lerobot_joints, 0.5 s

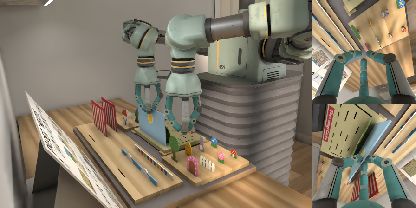R joints 102 13 -98 92 -110 102 -134, 489 -2 145, 0 0 -100, 100 0 0, 8, tips 0 -15 146, 9 6 145, -9 6 145. L joints 111 41 -109 99 -106 99 -157, 510 231 157, 0 0 -100, -100 0 0, 15, tips 0 16 146, 13 -7 147, -13 -8 146. Torso joints 356. Base. Camera 878 736 408, -47 -83 -28, -86 50 -4
{"right_j1.pos": 102.1, "right_j2.pos": 12.7, "right_j3.pos": -97.6, "right_j4.pos": 91.8, "right_j5.pos": -110.2, "right_j6.pos": 102.1, "right_j7.pos": -133.8, "right_grip.pos": 6, "right_thumb_x.pos": 0.0, "right_thumb_y.pos": -15.1, "right_thumb_z.pos": 145.9, "right_index_x.pos": 9.2, "right_index_y.pos": 5.7, "right_index_z.pos": 145.1, "right_middle_x.pos": -9.2, "right_middle_y.pos": 5.7, "right_middle_z.pos": 145.1, "left_j1.pos": 110.5, "left_j2.pos": 41.4, "left_j3.pos": -109.1, "left_j4.pos": 98.8, "left_j5.pos": -106.1, "left_j6.pos": 99.2, "left_j7.pos": -156.6, "left_grip.pos": 10, "left_thumb_x.pos": 0.0, "left_thumb_y.pos": 15.6, "left_thumb_z.pos": 146.4, "left_index_x.pos": 12.9, "left_index_y.pos": -7.4, "left_index_z.pos": 146.6, "left_middle_x.pos": -13.3, "left_middle_y.pos": -8.2, "left_middle_z.pos": 146.1, "t1.pos": 356.2, "forward.pos": 0.0, "left.pos": 0.0, "turn_left.pos": 0.0}

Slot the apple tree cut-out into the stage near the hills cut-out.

{"right_j1.pos": 106.0, "right_j2.pos": 16.9, "right_j3.pos": -96.7, "right_j4.pos": 93.2, "right_j5.pos": -108.2, "right_j6.pos": 105.4, "right_j7.pos": -138.2, "right_grip.pos": 10, "right_thumb_x.pos": 0.0, "right_thumb_y.pos": -15.6, "right_thumb_z.pos": 145.7, "right_index_x.pos": 12.8, "right_index_y.pos": 7.2, "right_index_z.pos": 146.1, "right_middle_x.pos": -12.9, "right_middle_y.pos": 7.2, "right_middle_z.pos": 146.1, "left_j1.pos": 109.1, "left_j2.pos": 37.7, "left_j3.pos": -107.8, "left_j4.pos": 98.7, "left_j5.pos": -106.1, "left_j6.pos": 98.5, "left_j7.pos": -152.5, "left_grip.pos": 11, "left_thumb_x.pos": 0.0, "left_thumb_y.pos": 14.9, "left_thumb_z.pos": 146.5, "left_index_x.pos": 12.4, "left_index_y.pos": -8.0, "left_index_z.pos": 146.3, "left_middle_x.pos": -13.4, "left_middle_y.pos": -8.2, "left_middle_z.pos": 146.1, "t1.pos": 356.4, "forward.pos": 0.0, "left.pos": -0.1, "turn_left.pos": 0.0}
